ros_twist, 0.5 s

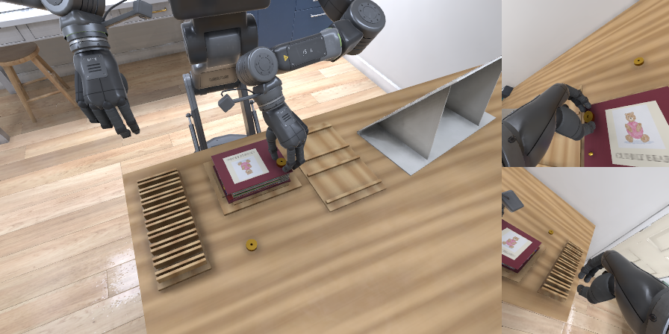R 422 -288 198, 0 0 -100, 100 1 0, 10, tips 15 34 124, 24 59 125, 7 59 125, -10 40 66, -22 39 60. L 498 16 62, 1 1 -100, -91 -42 -2, 27, tips 15 -26 125, 24 -68 126, 7 -69 126, -10 -40 66, -22 -39 60. Base. Camera 864 -180 556, -59 19 -79, 31 95 0

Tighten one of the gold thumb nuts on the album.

right_twist: {linear: {x: 0.000, y: -0.001, z: 0.000}, angular: {x: 0.00, y: 0.00, z: 0.00}}
right_gripper: {position: 0.010}
right_thumb: {thumb_x: 0.000, thumb_y: 0.000, thumb_z: 0.000}
right_index: {index_x: 0.000, index_y: 0.000, index_z: 0.000}
right_middle: {middle_x: 0.000, middle_y: 0.000, middle_z: 0.000}
right_ring: {ring_x: 0.000, ring_y: 0.000, ring_z: 0.000}
right_little: {little_x: 0.000, little_y: 0.000, little_z: 0.000}
left_twist: {linear: {x: -0.001, y: 0.001, z: -0.002}, angular: {x: 0.00, y: 0.00, z: -0.03}}
left_gripper: {position: 0.018}
left_thumb: {thumb_x: -0.001, thumb_y: -0.011, thumb_z: 0.000}
left_index: {index_x: 0.000, index_y: 0.012, index_z: 0.000}
left_middle: {middle_x: 0.000, middle_y: 0.011, middle_z: 0.000}
left_ring: {ring_x: 0.000, ring_y: 0.000, ring_z: 0.000}
left_little: {little_x: 0.000, little_y: 0.000, little_z: 0.000}
cmd_vel: {linear: {x: 0.000, y: 0.000}, angular: {z: 0.000}}
